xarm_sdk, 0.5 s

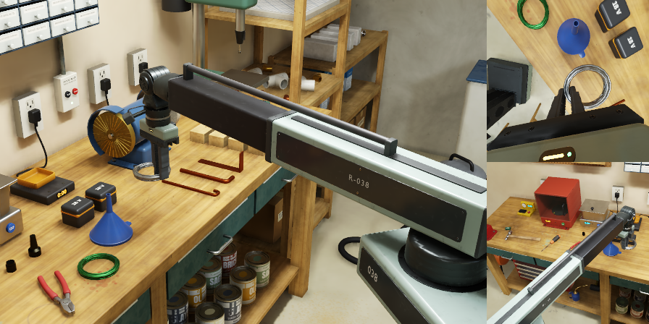R 402 -752 162, -2 2 -100, 42 -91 -3, 13. Camera 675 769 938, -28 -86 -43, -95 30 2
arm.set_servo_cartesian([401.5, -751.8, 161.8, -178.6, 0.5, 24.7])
arm.set_gripper_position(101)

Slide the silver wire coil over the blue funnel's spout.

arm.set_servo_cartesian([487.7, -710.2, 162.6, -175.8, 0.2, 31.5])
arm.set_gripper_position(0)
